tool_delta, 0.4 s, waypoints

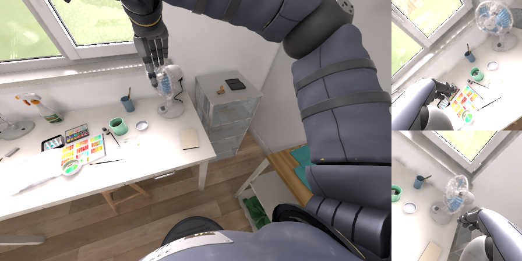R -120 177 366, 0 100 0, -24 0 97, 96, tips 15 -12 123, 21 106 124, 4 106 125, -13 107 122, -28 104 102. L -445 194 156, 0 100 0, 24 0 -97, 96, tips 15 12 123, 21 -106 124, 4 -106 125, -13 -107 122, -28 -104 102. Base. Head -14 50. Camera 1423, 0 77 64, 100 0 0

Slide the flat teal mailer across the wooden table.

R500499500500500500500 L500501500500500500500 B559500500
